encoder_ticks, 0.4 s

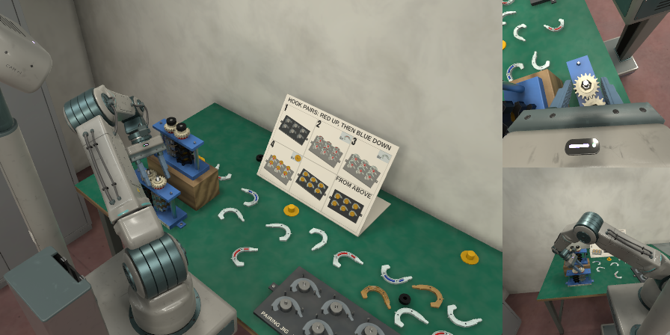R joints -75 56 -28 80 7 88 -28, 341 373 967, -17 -65 -74, -97 25 1, 53. Torso joints 589. Base. Camera -274 -589 1971, 55 51 -66, 67 -74 -1
1190,2683,1725,2960,2123,3045,1724,53,589,0,0,2048

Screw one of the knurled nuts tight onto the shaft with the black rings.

1177,2631,1702,2961,2104,3086,1704,53,588,0,0,2048
